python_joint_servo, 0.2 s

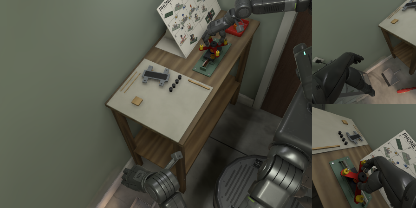R joints 119 68 -117 100 99 -44 -3, 531 -317 922, 3 1 -100, 85 53 4, 40, tips 14 20 124, 24 74 126, 6 74 126, -10 40 66, -21 39 59. L joints 16 66 25 122 70 -98 20, 395 428 987, 0 0 -100, -100 0 0, 96, tips 15 12 123, 21 -106 124, 4 -106 125, -13 -107 122, -28 -104 102. Torso joints 226. Base. Camera 114 592 1926, 38 -40 -84, -82 -57 -10
right.servo_j([2.078, 1.185, -2.044, 1.746, 1.730, -0.769, -0.058])
right.gripper.move(0.040)
right.move_thumb(0.014, 0.020, 0.124)
right.move_index(0.024, 0.074, 0.126)
right.move_middle(0.006, 0.074, 0.126)
right.move_ring(-0.010, 0.040, 0.066)
right.move_little(-0.021, 0.039, 0.059)
left.servo_j([0.279, 1.155, 0.440, 2.121, 1.222, -1.705, 0.342])
left.gripper.move(0.096)
left.move_thumb(0.015, 0.012, 0.123)
left.move_index(0.021, -0.106, 0.124)
left.move_middle(0.004, -0.106, 0.125)
left.move_ring(-0.013, -0.107, 0.122)
left.move_little(-0.028, -0.104, 0.102)
torso.move(0.226)
base.move(0.000, 0.000, 0.000)

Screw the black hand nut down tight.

right.servo_j([1.828, 1.152, -1.746, 1.554, 2.034, -0.968, -0.673])
right.gripper.move(0.039)
right.move_thumb(0.015, 0.019, 0.124)
right.move_middle(0.006, 0.074, 0.125)
left.servo_j([0.277, 1.152, 0.439, 2.121, 1.219, -1.705, 0.340])
torso.move(0.227)
